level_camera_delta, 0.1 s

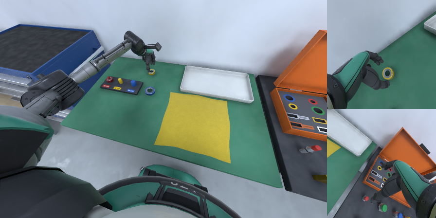R 508 283 154, 0 100 0, 27 0 96, 96, tips 15 -12 123, 24 105 124, 6 106 125, -10 40 66, -21 39 60. L -96 415 596, 0 100 0, -24 0 -97, 62, tips 15 -8 124, 24 -86 126, 6 -85 126, -10 -40 66, -22 -39 60. Base. Head 16 49. Camera 467, -3 83 55, 100 4 0

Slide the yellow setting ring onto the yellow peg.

R500500500t500500500i500500500m499500500r500500500l500500500 L500508500500500500501i500500500m500500500r500500500l500500500 E499500
